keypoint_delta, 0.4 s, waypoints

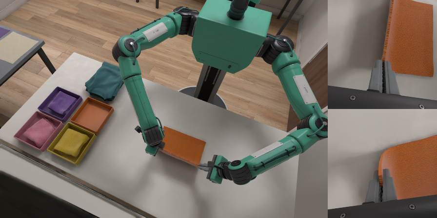R 2 962 324, 9 99 5, 41 -9 91, 3. L 218 933 227, -50 81 29, 40 -8 91, 2. Base. Camera 1049, 3 86 50, 100 -4 0

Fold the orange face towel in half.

R516495539490497476486503468 L515490536492503482488497474 B500501500
